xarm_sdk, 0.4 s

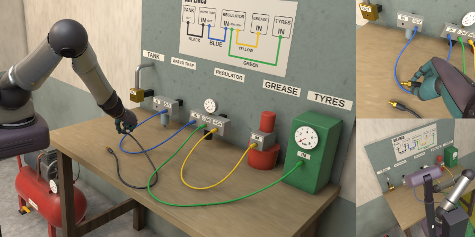R 468 -30 100, 3 41 -91, 100 -6 0, 2, tips 11 35 124, 18 58 126, 7 45 63, -10 43 56, -22 42 50. Base. Camera -236 -1184 684, 61 70 -36, 77 -64 6
arm.set_servo_cartesian([468.2, -30.0, 100.5, 180.0, -24.4, 86.4])
arm.set_gripper_position(15)
arm.move_thumb(11.4, 34.9, 124.4)
arm.move_index(17.9, 58.2, 126.0)
arm.move_middle(6.7, 44.8, 62.7)
arm.move_ring(-10.0, 43.0, 55.6)
arm.move_little(-22.1, 42.1, 50.5)
base.move(0.0, 0.0, 0.0)

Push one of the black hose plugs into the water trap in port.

arm.set_servo_cartesian([516.2, 4.3, 143.4, 180.3, -22.8, 52.9])
arm.set_gripper_position(0)
arm.move_thumb(17.2, 58.9, 115.3)
arm.move_index(20.0, 33.5, 115.0)
arm.move_middle(6.7, 44.8, 63.0)
arm.move_ring(-10.1, 43.2, 55.5)
arm.move_little(-21.6, 41.7, 50.8)
base.move(0.1, 0.0, 0.0)
